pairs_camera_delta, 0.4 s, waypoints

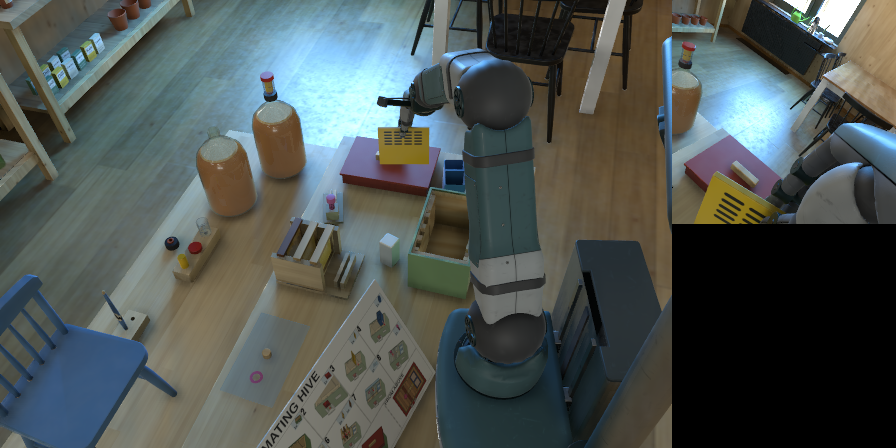R 154 -217 1366, -15 63 76, 15 -75 65, 1, tips 15 39 125, 21 55 126, 5 56 125. Base. Camera 2065, -8 -67 -74

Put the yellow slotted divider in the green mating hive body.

position x=+122 y=+93 z=+50 rotation rx=+1.9 ry=+7.6 rz=+6.9 grip=-1 thumb thumb_x=+1 thumb_y=+14 thumb_z=-5 index index_x=-1 index_y=-10 index_z=-4 middle middle_x=+0 middle_y=-5 middle_z=-3 | base forward=+0 left=+0 turn_left=+0.0
